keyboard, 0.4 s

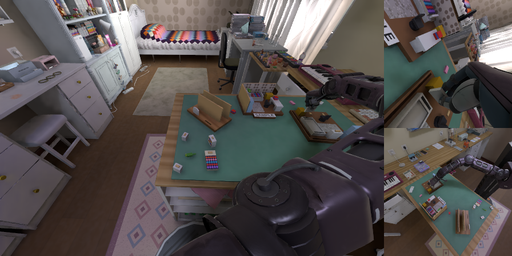R 557 366 486, 41 91 0, 0 0 100, 1, tips 12 31 104, 20 45 106, 5 45 105, -9 35 47, -18 36 43. Base. Head -38 46. Camera 471, 0 72 69, 100 0 0

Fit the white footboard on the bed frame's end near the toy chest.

> d19 f28 w2 e5 x1
